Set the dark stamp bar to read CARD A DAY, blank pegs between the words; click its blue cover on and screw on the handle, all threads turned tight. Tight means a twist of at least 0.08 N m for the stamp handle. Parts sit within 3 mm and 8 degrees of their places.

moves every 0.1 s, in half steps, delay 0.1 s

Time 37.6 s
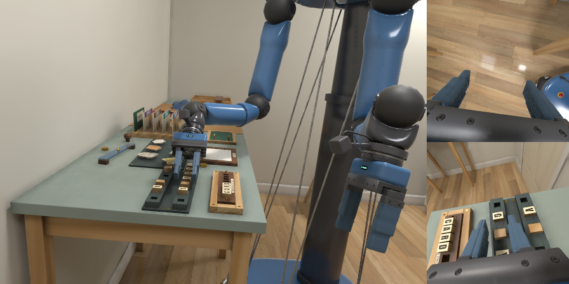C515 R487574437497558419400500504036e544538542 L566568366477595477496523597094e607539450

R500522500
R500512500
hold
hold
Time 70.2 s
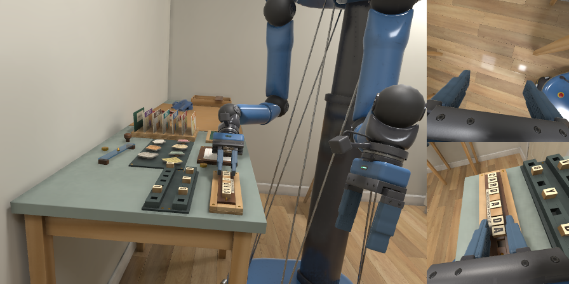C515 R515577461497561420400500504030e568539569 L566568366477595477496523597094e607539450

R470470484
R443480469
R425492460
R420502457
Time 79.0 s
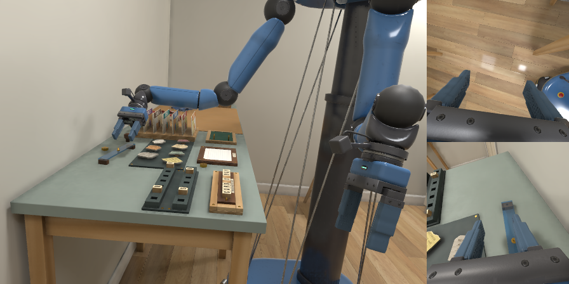C515 R424569511485558420402500519050e515529557 L566568366477595477496523597094e607539450

R480512510
hold
hold
hold
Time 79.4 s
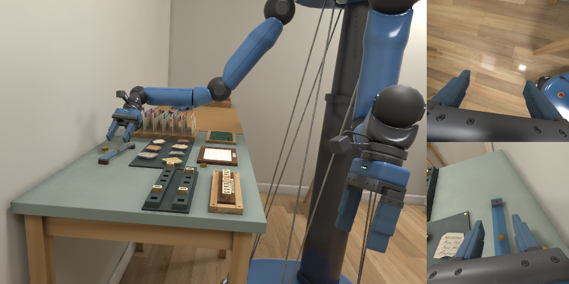C515 R420571513484558420402500519050e508525558 L566568366477595477496523597094e607539450

R499514498
R499530498
R501538498
R500538500
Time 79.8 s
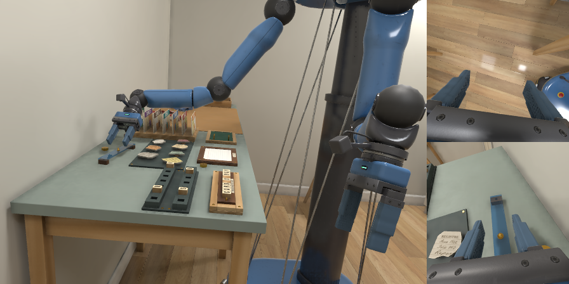C515 R420576513484558420402500519050e508525558 L566568366477595477496523597094e607539450

R500534500
R502526501
R502514499
hold
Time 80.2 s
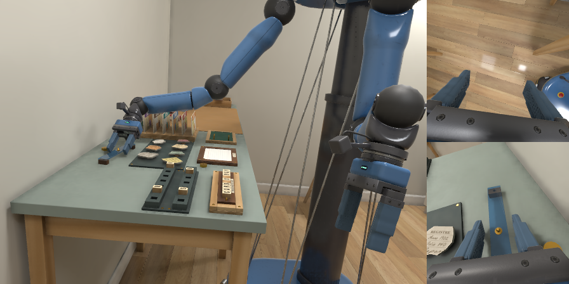C515 R420583512484558420402500519050e505523558 L566568366477595477496523597094e607539450

hold
R500500500500500500460
R501500502500500500460
R501498502500500500460
hold
R500500500500500500460
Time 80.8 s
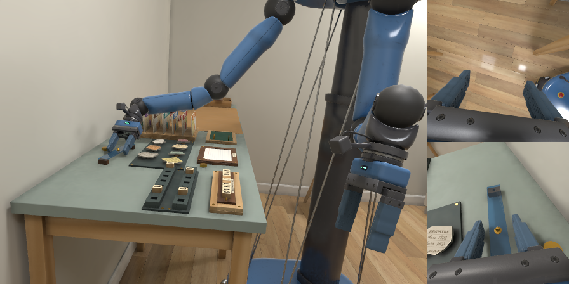C515 R420583513484558420402500519046e505523558 L566568366477595477496523597094e607539450

R500500500500500500469
hold
hold
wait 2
R500496500 L500496500
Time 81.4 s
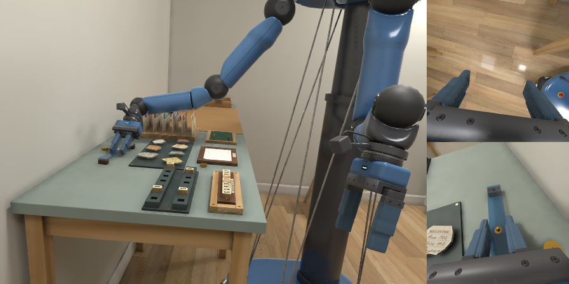C515 R420583513484558420402500519029e505523558 L566568366477595477496523597094e607539450

R500482500e504486499 L500482500e500484500
R500464500e504468499 L500466500e500466500
R500452500e504460499 L500452500e499458498
R502450499e506464500 L502450501e499460496
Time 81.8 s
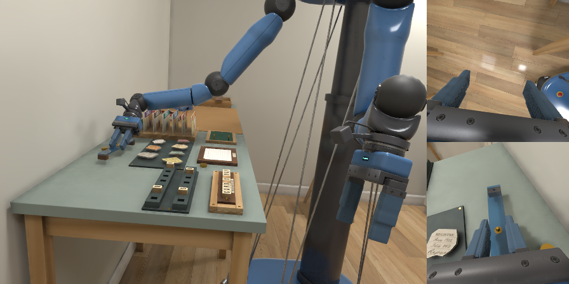C515 R420577513484558420402500520029e506520558 L566563366477595477496523597094e607536450

R502456499e504464499 L502456499e499462498
R500462500500500500500e502462499 L500464500e500462500
R500464500e500462500 L500464500e501462502
R500466500e500460500 L500466500e501462502
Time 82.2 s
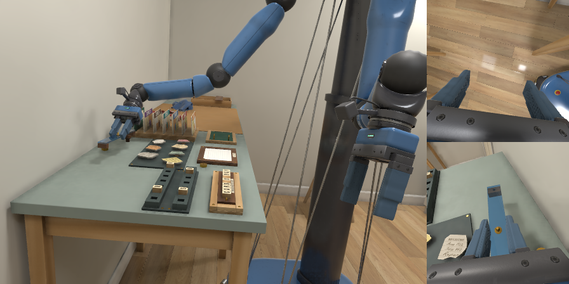C515 R420568512484558420402500520029e506512558 L566553366477595477496523597094e606527449

R500476500e496460499 L500476500e502464506
hold
hold
R500500500
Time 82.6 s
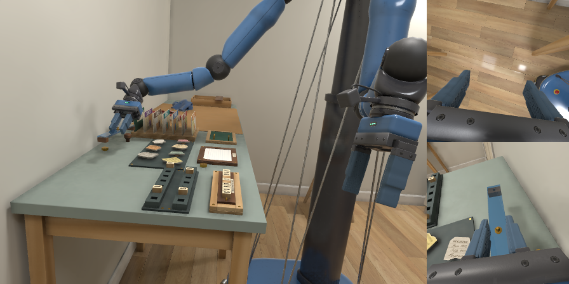C515 R420564512484558420402500520029e505504558 L566550366477595477495523597094e607520450

L500498500
hold
R509498495
R526498484
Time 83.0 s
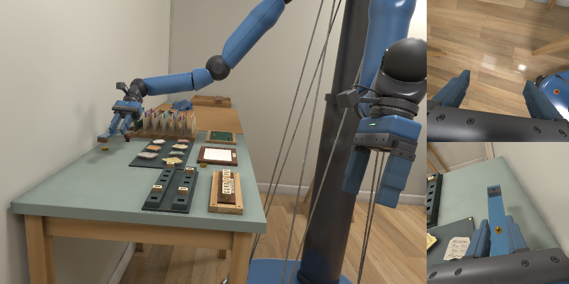C515 R420564512484558420402500520029e505505558 L566550366477595477496523597094e607521450

R549500468500498500500
R567500452500496500500
R581500444500496500500
R585500441498496501500
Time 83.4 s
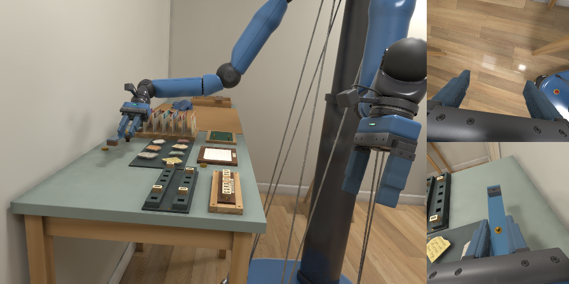C515 R432564504486559420402500518029e516511555 L566549366477595477496523597094e607521450

R585500441498494501500
R585500441
R585500443500496500500
R585500443500494500500
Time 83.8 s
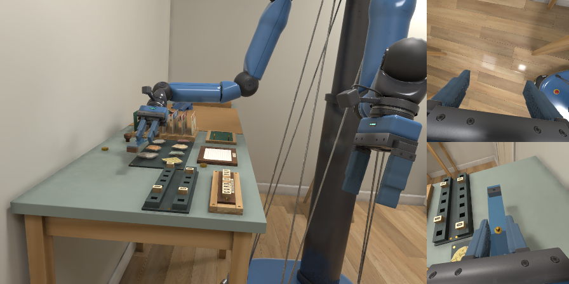C515 R450564491488559420401500515029e533518552 L566549366477595477496523597094e607520450

R586500440498494499500
R585500441498496499500
R585500443500496500500
R585500443500494500500
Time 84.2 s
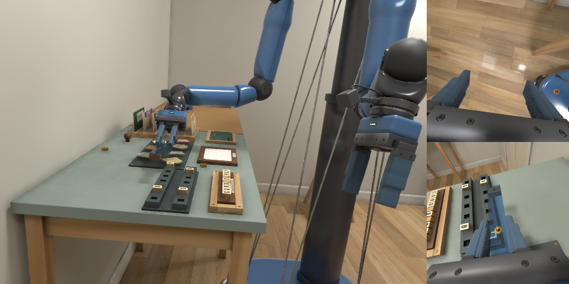C515 R469564477491559420401500512029e547521553 L566549366477595477496523597094e607520450

R585500441
R583500442498496501500
R585498443498494501500
R585500443500494500500
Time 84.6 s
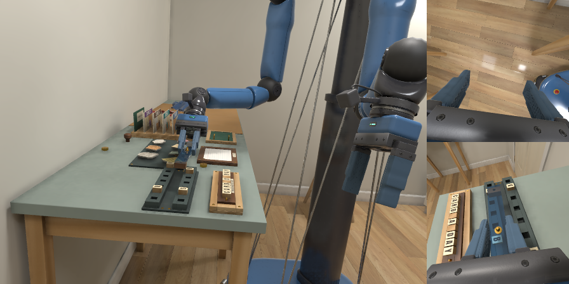C515 R487565464493558419400500508029e556522556 L566549366477595477496523597094e607520450

R585500441
R585500441499496498500
R578502447498494499500
R566510455
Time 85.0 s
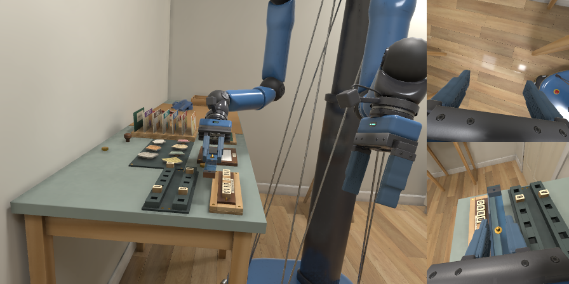C515 R506565451496559419400500505029e560522559 L566549366477595477496523597094e607520450

R549520468500496500500
R524528484
R506528494
R502514499
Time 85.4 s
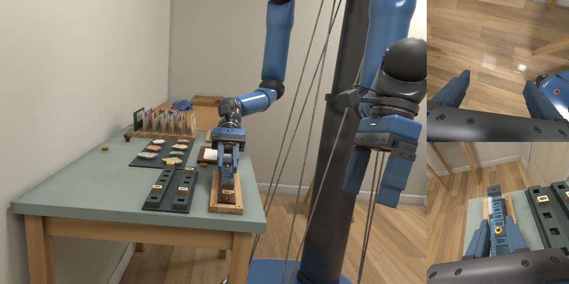C515 R514570445498558419400500503029e559522558 L566549366477595477496523597094e607520450

hold
hold
R500500500
R500502500
R500506500500502500500
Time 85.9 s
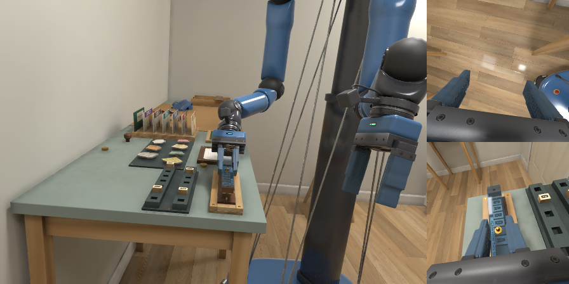C515 R514571445498558419400500503029e559522558 L566549366477595477496523597094e607520450

R500510500
R500514500
R500514500
R500514500
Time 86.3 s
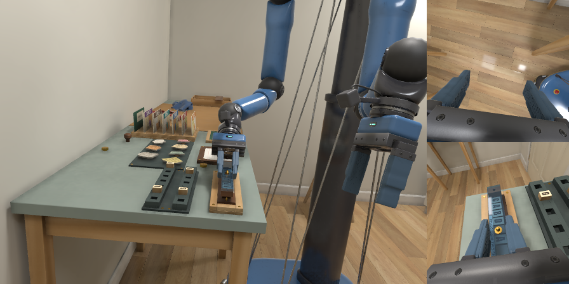C515 R514574445497558419400500503029e559522558 L566549366477595477496523597094e607520450

R500514500
R500518500
R500520500
R500526500
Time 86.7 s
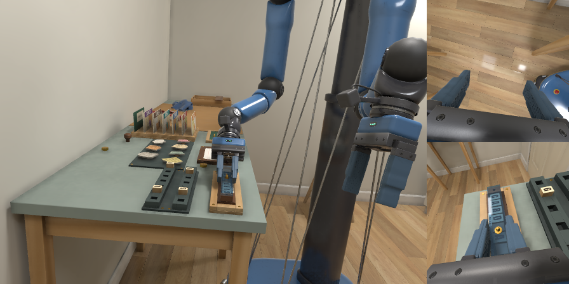C515 R514576445497558419400500504029e558522557 L566549366477595477496523597094e607520450

R501530502
R500530500
hold
hold
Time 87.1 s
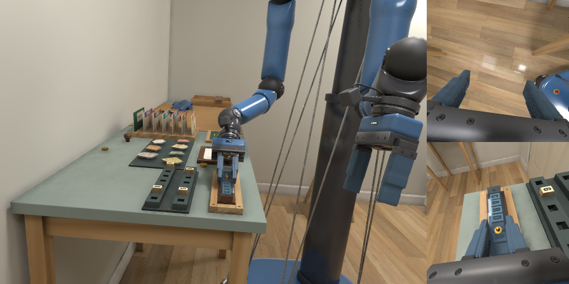C515 R514577445497557418400500504029e558521557 L567549367477594477495523597094e607520450

hold
R500516500
R500504500504500501510
R500502500504500499509
hold
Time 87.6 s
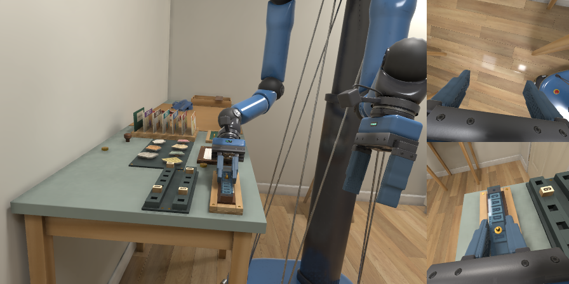C515 R514577445497557418400500504029e558522557 L566550366477595477495523597094e607521450

hold
R500502500502500501500
R500500500
hold
